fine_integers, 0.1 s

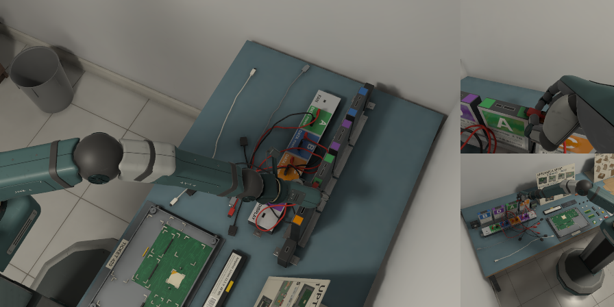R 488 -669 147, 60 -9 -80, -15 -99 0, 3, tips 19 33 107, 18 58 107, 6 44 65. Base. Camera -48 -778 1431, 38 25 -89, 42 -90 -7
48774,-66883,14696,29238,-2191,9813,304,1866,3300,10669,1835,5806,10747,602,4404,6500,0,0,0

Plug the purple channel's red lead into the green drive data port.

48777,-66892,14383,29229,-2195,9830,0,1793,3523,10572,1832,5499,10584,601,4364,6704,-5,0,1
